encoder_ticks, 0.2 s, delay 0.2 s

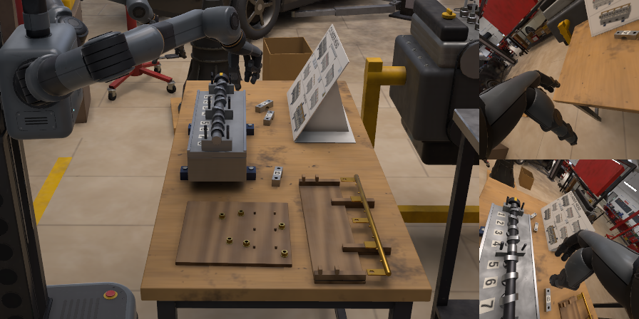R joints 106 72 -87 112 104 -48 15, 585 -65 264, 3 4 -100, 67 74 5, 41, tips 14 19 124, 26 76 125, 6 76 125, -14 43 56. L joints 64 141 -86 117 -86 38 -148, 379 539 144, -1 0 -100, -83 -56 0, 96, tips 17 13 122, 29 -106 123, 6 -107 125, -18 -107 121. Torso joints 585. Base. Camera 416 -1727 865, 9 89 -45, 100 -9 0
3258,2871,1056,3322,3235,1505,2222,41,14,19,124,26,76,125,6,76,125,-14,43,56,2780,3657,1074,3377,1066,2486,361,96,17,13,122,29,-106,123,6,-107,125,-18,-107,121,585,0,0,2048

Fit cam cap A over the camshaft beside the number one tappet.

3158,2857,1128,3156,3437,1402,1795,41,14,19,124,26,76,125,6,76,125,-13,43,56,2780,3657,1073,3378,1065,2484,362,96,17,13,122,29,-106,123,6,-107,125,-18,-107,121,586,0,0,2048
